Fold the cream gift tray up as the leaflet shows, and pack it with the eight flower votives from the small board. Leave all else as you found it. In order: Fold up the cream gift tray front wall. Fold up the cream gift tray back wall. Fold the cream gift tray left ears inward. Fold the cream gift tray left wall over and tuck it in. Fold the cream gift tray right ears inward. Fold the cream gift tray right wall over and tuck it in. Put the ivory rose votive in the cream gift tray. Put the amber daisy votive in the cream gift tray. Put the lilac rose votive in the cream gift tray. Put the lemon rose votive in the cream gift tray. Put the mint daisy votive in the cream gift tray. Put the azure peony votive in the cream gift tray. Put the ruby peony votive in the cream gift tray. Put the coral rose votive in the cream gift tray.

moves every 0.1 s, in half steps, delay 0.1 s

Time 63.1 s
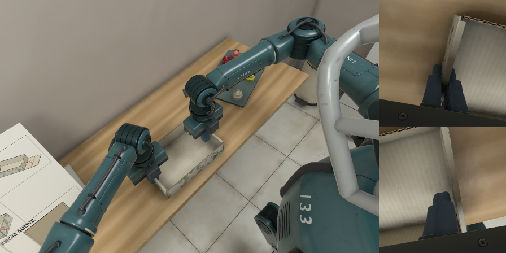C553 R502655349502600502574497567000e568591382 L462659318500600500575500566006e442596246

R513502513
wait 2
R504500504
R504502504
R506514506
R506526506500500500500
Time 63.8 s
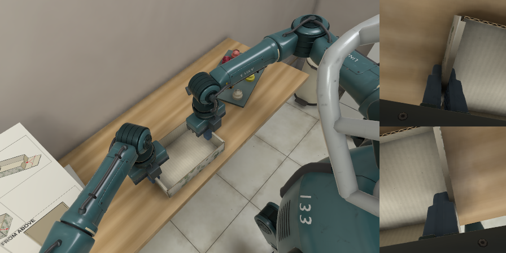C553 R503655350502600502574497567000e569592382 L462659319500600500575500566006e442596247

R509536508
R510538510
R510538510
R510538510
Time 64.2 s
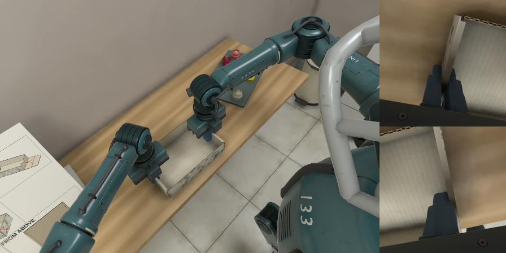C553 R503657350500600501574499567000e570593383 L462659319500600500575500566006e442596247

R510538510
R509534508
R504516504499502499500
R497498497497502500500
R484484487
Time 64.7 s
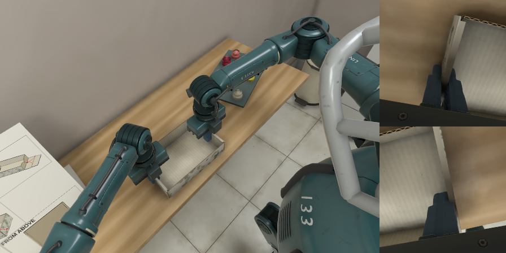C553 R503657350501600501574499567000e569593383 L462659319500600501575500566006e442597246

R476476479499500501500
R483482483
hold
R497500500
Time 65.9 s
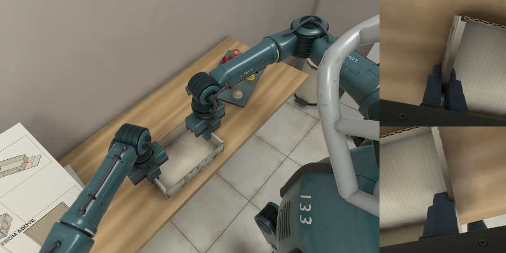C553 R503654349502600502576498565000e569592382 L462659319500600501575500566006e442596247

R513544510
R511544511
R511546511
R511548511
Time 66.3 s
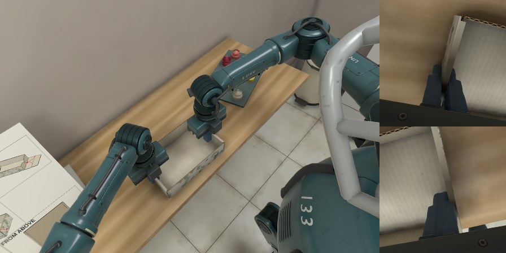C553 R503657349499600502575499566000e570594383 L462659318500600500575500566006e442596247

hold
hold
hold
R507512507497502497500
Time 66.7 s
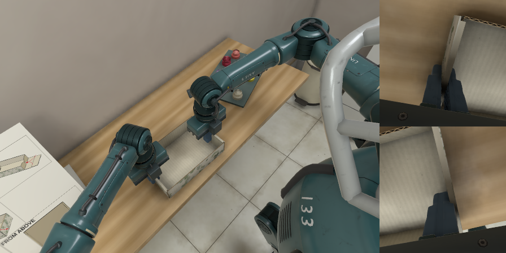C553 R503660349501600502575498566000e569595382 L463659319500600501575499566006e442597247

R499468499497502500500
R484456487
R477464480
R481480485
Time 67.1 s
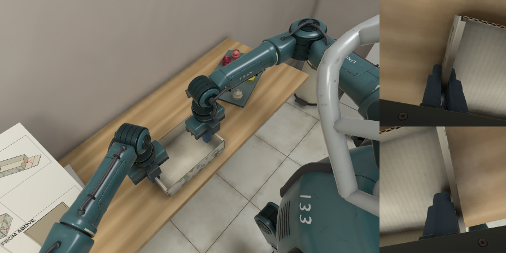C553 R501655347501600501576499565000e566592381 L462659318500600500575500566006e442596246

hold
hold
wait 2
R500496500
R501472501
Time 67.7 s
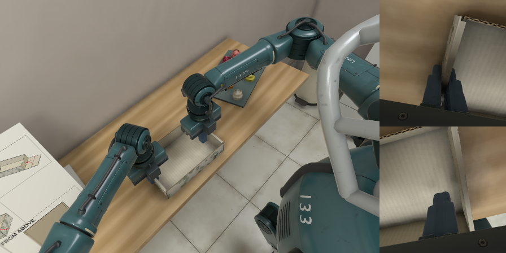C553 R499653346501600500576499565000e566592381 L462659318500600500575500566006e442596246

R507452510500500500540e513470504 L501502501
R523454534499500501540e536468512 L507498513
R540466562500500500540e558482521 L517496528
R559478588500500500540 L526494542
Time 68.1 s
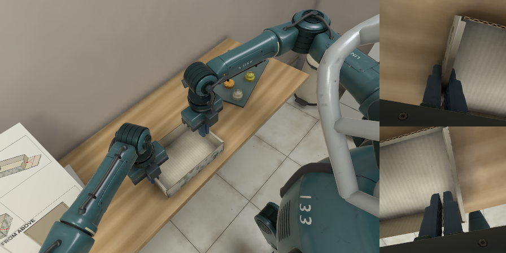C553 R503644351500600500576500565013e573586384 L463659320500600500575500566006e442596250

R568486602500500500535 L530494549e516490552
R568494600 L533498552
R563500593 L532502551
R560504590 L526506542
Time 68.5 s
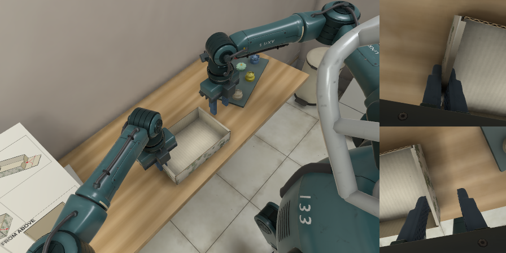C553 R517641373500600500576500565049e593588388 L470658331500600499575501566006e447596262

R560508590 L520508534
R560514590e559506499 L513504518
R556516586e551502497 L504502504500500500522
R536512552
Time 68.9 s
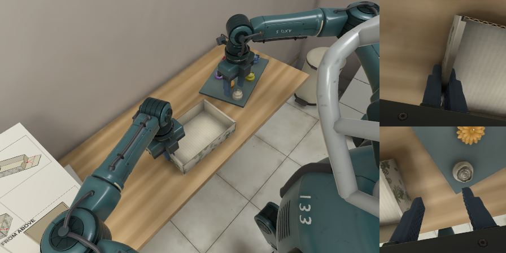C553 R530644392500600500576500565053e606589388 L473659337500600500575500566007e449596266

R512504517
hold
L500500500
hold
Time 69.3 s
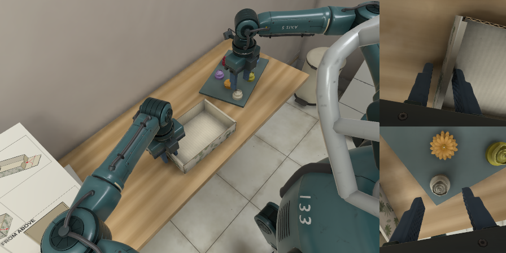C553 R533645397501600500576500565053e607589388 L473659337500600500575500566028e449596266

hold
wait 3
L501500499
hold
hold
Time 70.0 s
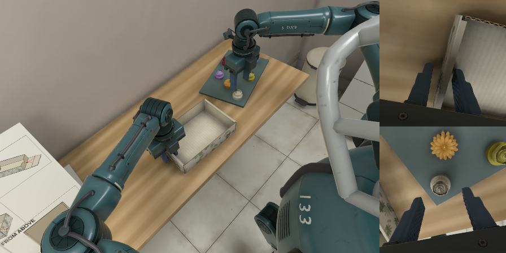C553 R533644397501600500576499565053e607589388 L473659337500600500575500566028e449596266

hold
R499520499 L500480500
R496542499 L500458500
R497562500 L500442500
R500570500500500500496 L500434492
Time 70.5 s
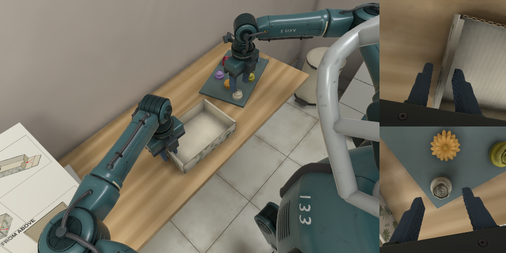C553 R532651397501600500576500565053e606592388 L473653337500600500575500566028e449593266

R500552500 L506422448
R500522500500500500496 L510418401500500500540e468456418
R499504499501500501496 L510432387500500500540e469464408
L509452394499500499540e478476414
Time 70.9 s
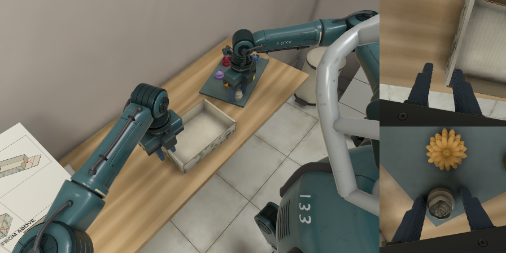C553 R532659397501600500576500565045e606595388 L475636323499600501575500566033e443585251

R501502501500500500496 L507466404499500499540
L505472409499500499540
R500498500500500500496 L503480419499500499540
L502488432497500500540
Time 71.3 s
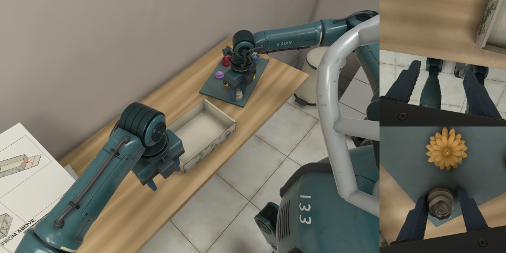C553 R532660397500600500576500565037e606595388 L476628302500600501575500566069e441583234

R500500500500500500496 L501496459497500500537
hold
R500500500500500500496 L500500500
hold
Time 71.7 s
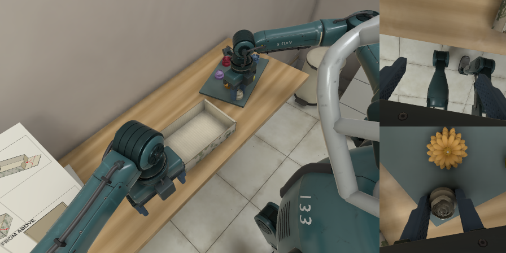C553 R532660397500600500576500565035e606595388 L476627295500600500575500566105e441583230

R500496500
R500474500
R499452499
R496440496
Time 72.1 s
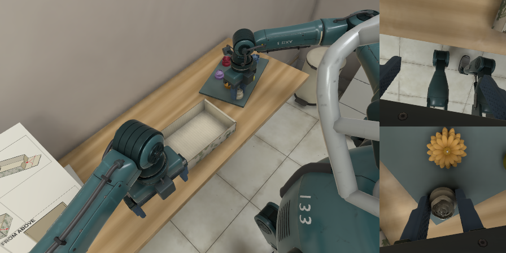C553 R532656397500600500576500565035e607593388 L476627295500600499575500566110e441583230

R487442490
R470454476
R451470461
R426480444e429486501
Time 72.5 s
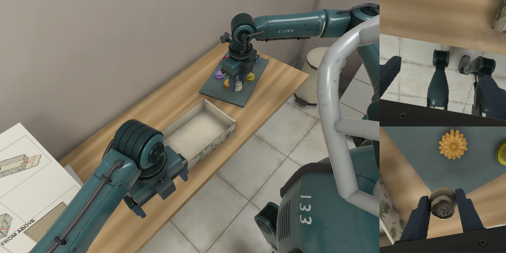C553 R527645393500600500576500565035e601590388 L476627295500600499575500566110e441583230

R409484430e409482495
R402490423
R402494423
R407498429
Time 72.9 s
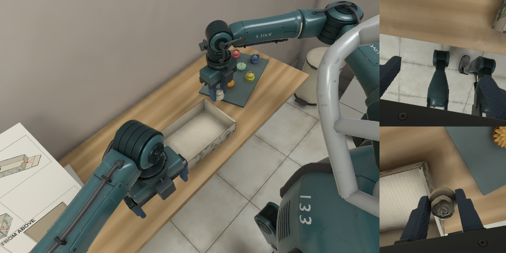C553 R508642378501600501576499565035e579587385 L476627295500600499575500566110e441583230

R414502433
R416506435
R416510435
R417516436
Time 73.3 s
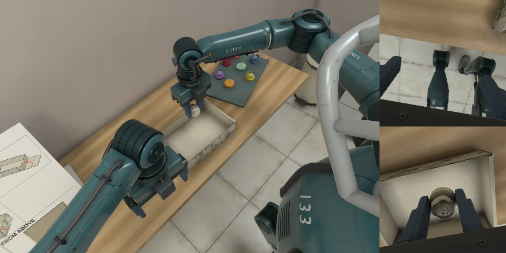C553 R489642362501600500576499565035e560588377 L476627295500600499575500566110e441583230

R423518442
R451512464
hold
hold
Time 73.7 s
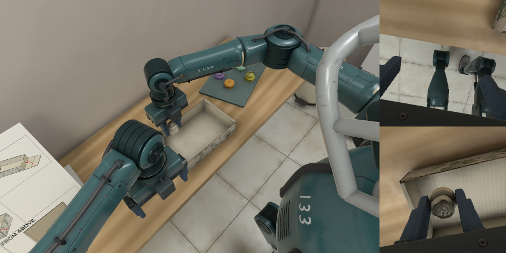C553 R475645352501600501576499565035e549589370 L476627295500600500575500566110e441583230

hold
R500532500
R499562501
R499566501
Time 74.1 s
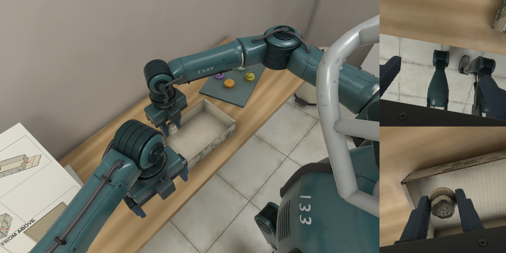C553 R476650352500600501576499565035e549593370 L476627295500600500575500566110e441583230

R500554500
R501540499
R500526500500500500510
R500514500500500500509
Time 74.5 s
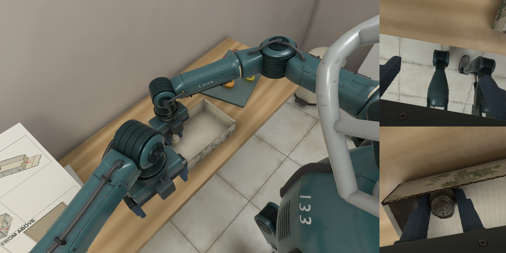C553 R476661352500600501576500565035e548597370 L476627295500600499575500566110e441583230

hold
hold
hold
hold
R499466501
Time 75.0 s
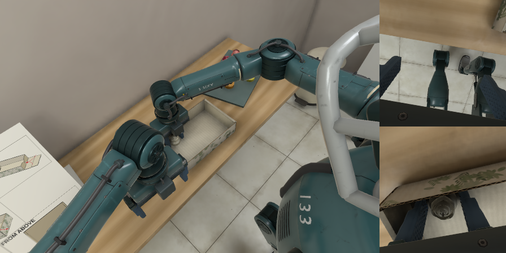C553 R476662352500600500576500565044e548598370 L476627295500600500575500566110e441583230

R500432500
R503424503
R507436507499500499509
R522456527
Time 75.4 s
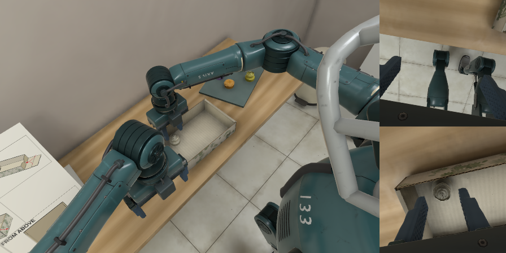C553 R476647353500600500576499565044e549590371 L476627295500600500575500566110e441583230

R542472549e543478531
R566482576
R583484595
R590490605
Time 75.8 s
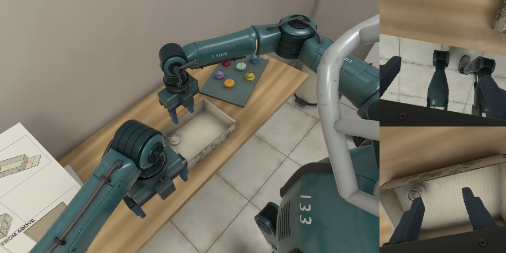C553 R489642369500600500576500565053e564587380 L476627295500600500575500566110e441583230

R590494605
R586498598
R579502591
R576506588
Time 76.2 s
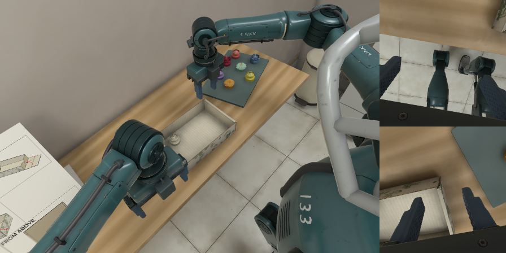C553 R508642391500600500576500565053e583588386 L476627295500600500575500566110e441583230

R576508588
R577512587
R572514581
R543510550503500500500
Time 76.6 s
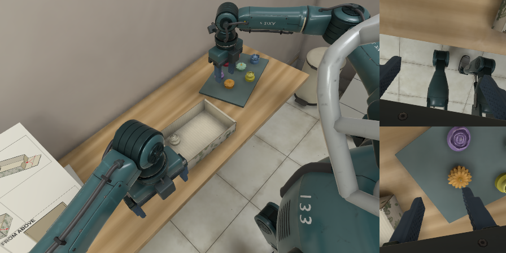C553 R524644410501600499576500565053e596590388 L476627295500600500575500566110e441583230

R514504517
hold
R499500499500500500500
R499502499
R497518500e497502500
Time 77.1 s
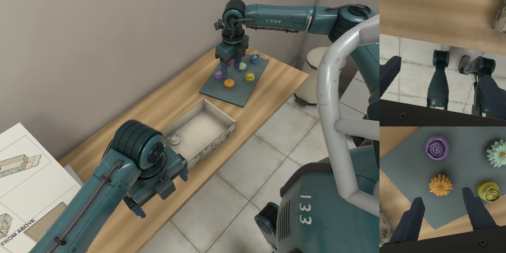C553 R526645412500600500576499566053e598590388 L476627295500600499575500566110e441583230

R497540500e497508500
R499562499
R500570500500500500496
R500550500
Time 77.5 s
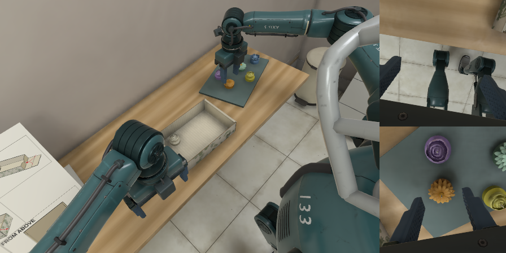C553 R526655411501600500576499566053e597594388 L476627295500600500575500566110e441583230

R500522500
R500504500500500500496
hold
R500500500500500500496
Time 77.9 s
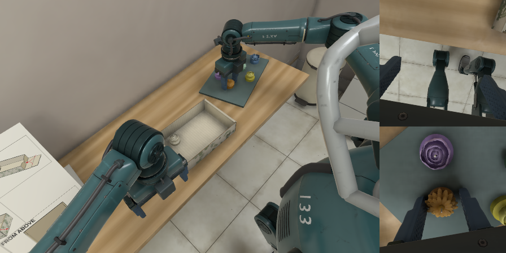C553 R526660412501600500575500566045e597595388 L476627295500600500575500566110e441583230

hold
R500500500500500500496
hold
R500500500500500500496
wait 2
R500474500
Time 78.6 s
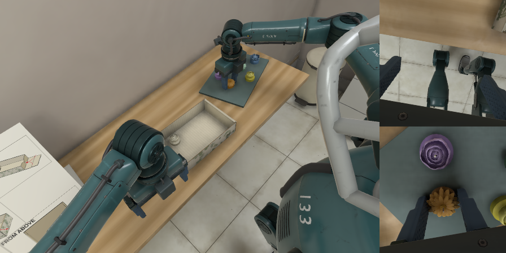C553 R526660412501600500575500566040e597595388 L476627295500600499575500566110e441583230

R499450499
R497438494
R494442486
R484454468
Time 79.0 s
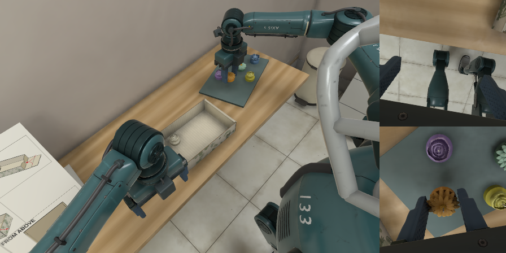C553 R525648410500600500575499566040e597591388 L476627295500600499575500566110e441583230

R470470445
R457480418
R446484397e462482496
R444488389e452488495
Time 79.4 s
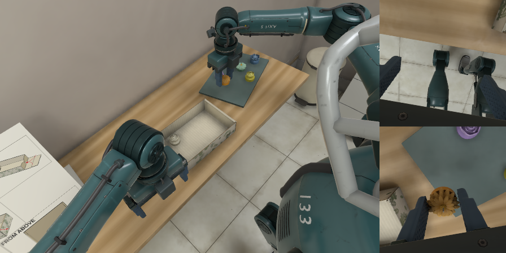C553 R517642393501600501576499566040e592588388 L476627295500600499575500566110e441583230

R442494390e446492492
R446500397
R449500403
R451502404
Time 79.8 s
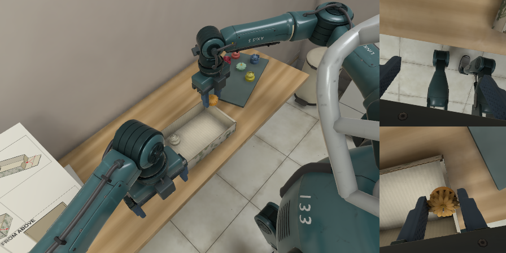C553 R505642370501600501576499565040e579587385 L476627295500600499575500566110e441583230

R452504406
R452506406
R452510406
R452514406
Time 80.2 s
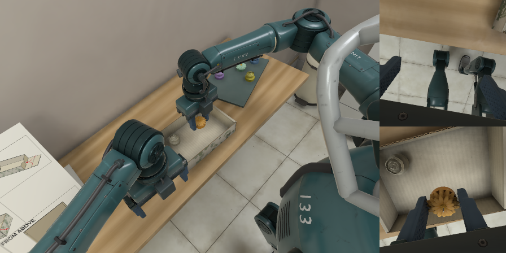C553 R495643349501600501576499566040e563587379 L476627295500600499575500566110e441583230

R455516414
R473510448
R491502483
R500500500
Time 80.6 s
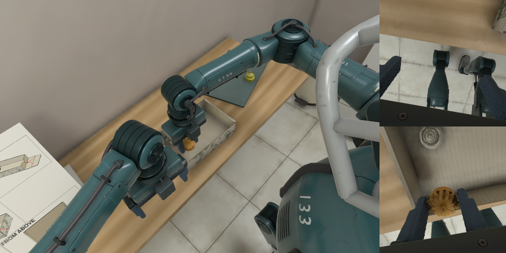C553 R489645337501600501576499566040e554588374 L476627295500600499575500566110e441583230

hold
R500506500
R501532501
R501558501
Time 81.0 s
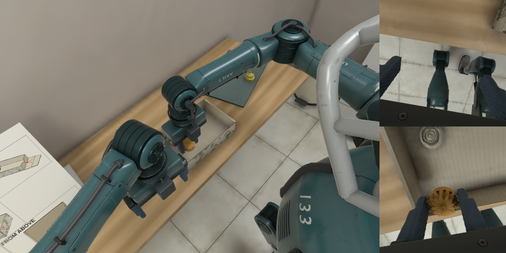C553 R489648337500600501576499566040e554589374 L476627295500600500575500566110e441583230

R501564501e497526500
R500554500
R500540500
R500528500500500500510
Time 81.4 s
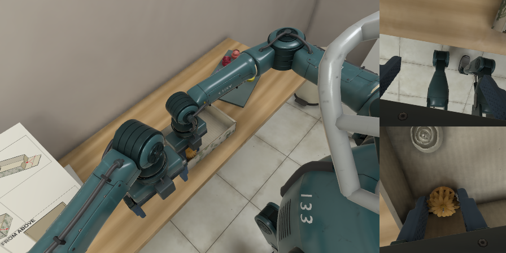C553 R489660337501600500575499566040e554595374 L476627295500600499575500566110e441582230

R499514501500500500509
hold
hold
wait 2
R500464500
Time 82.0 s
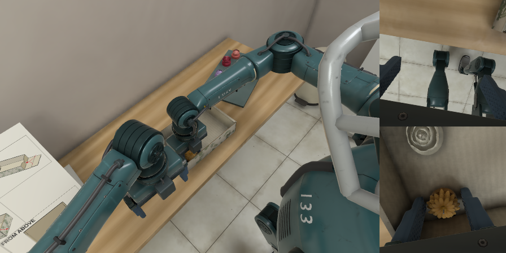C553 R489662337501600500575499566049e554596374 L476627295500600499575500566110e441582230

R500432500
R501426501
R504438510500500500504
R512454534
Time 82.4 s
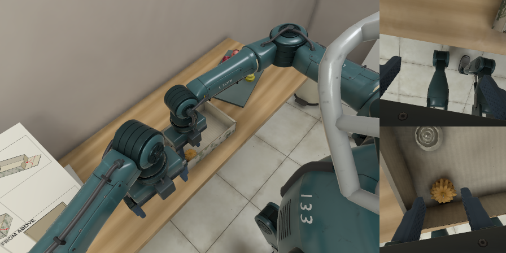C553 R489649338500600500575499566049e555589375 L476627295500600500575500566110e441582230

R521470562
R532482596
R541486621
R545490634
